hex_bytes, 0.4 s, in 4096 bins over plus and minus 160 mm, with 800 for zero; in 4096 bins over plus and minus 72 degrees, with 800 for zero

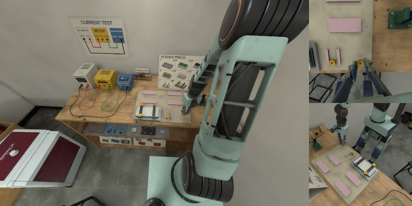R 224 619 414, 1 100 1, 98 -1 19, 24. Base. Camera 691, 0 78 63, 100 0 0

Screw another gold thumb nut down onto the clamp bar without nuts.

A204626BA7FF800633E43800800800
